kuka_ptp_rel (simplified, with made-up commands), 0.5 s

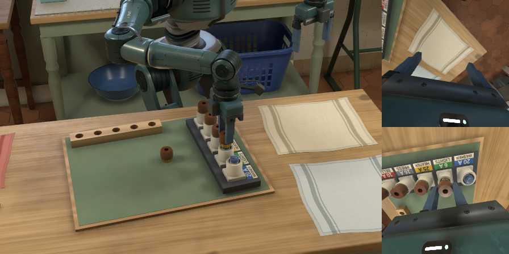R joints 88 46 -87 77 -92 91 -43, 548 -299 943, 0 0 -100, 96 -26 0, 34. L joints 109 23 -93 87 -73 96 -116, 475 75 1072, 0 0 -100, 0 100 0, 110. Torso joints 375. Base. Camera 1544 -1116 1849, -67 48 -56, 59 81 -2

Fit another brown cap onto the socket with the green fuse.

R: PTP_REL {A1 -1.13, A2 -0.28, A3 -0.30, A4 -0.31, A5 -0.51, A6 -1.23, A7 -0.03}
R: GRIP(0.0)
L: PTP_REL {A1 -0.04, A2 -0.06, A3 -0.02, A4 -0.14, A5 -0.01, A6 0.00, A7 -0.08}
